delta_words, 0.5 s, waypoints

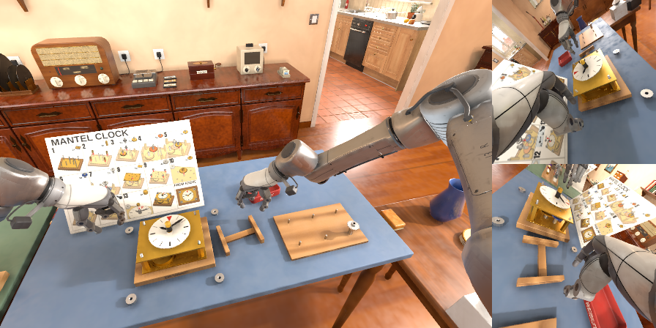R 20 573 522, -4 100 1, -98 -4 20, 29, tips 13 19 134, 17 82 135, 7 47 80, -11 43 71. L -363 515 404, 2 100 3, -85 3 -52, 21, tips 14 -24 134, 17 -77 136, 7 -47 80, -11 -44 71. Base. Camera 636, 0 61 79, 100 0 0

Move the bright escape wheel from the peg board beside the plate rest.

R right 148 up 20 near 27 cw 16 close 1t500500500i500500500m500499499r500500500 L right 1 up 37 near 39 tipnear 1 open 1t500500500i500501500m500500500r500500500 B500500500
